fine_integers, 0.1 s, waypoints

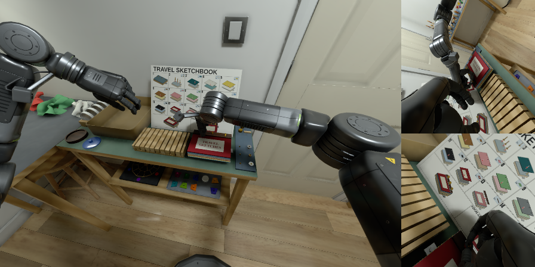R 605 41 862, 4 0 -100, 95 31 4, 5, tips 18 32 106, 18 60 108, 6 44 66, -10 42 59, -21 41 54. L 531 273 1021, 42 -6 -90, 12 99 0, 30, tips 15 -24 124, 23 -69 125, 6 -69 125, -10 -40 66, -22 -39 59. Base. Head 4 33. Camera 173 8 1258, 73 6 -68, 7 -100 -1
60522,4061,86236,18254,25112,382,529,1761,3182,10590,1800,6041,10797,618,4380,6618,-956,4176,5917,-2130,4070,5389,53149,27310,102110,1647,26964,-431,3047,1472,-2401,12447,2350,-6946,12543,584,-6950,12538,-980,-4046,6573,-2162,-3878,5940,0,0,0,678,5713

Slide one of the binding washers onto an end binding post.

60534,4054,85855,18337,25224,252,247,1744,3181,10552,1816,5677,10646,614,4381,6658,-974,4112,5980,-2094,4070,5386,53153,27314,102105,1649,26965,-423,3133,1473,-2411,12448,2343,-6877,12549,579,-6879,12538,-982,-4047,6535,-2144,-3879,5943,-6,14,0,668,5748
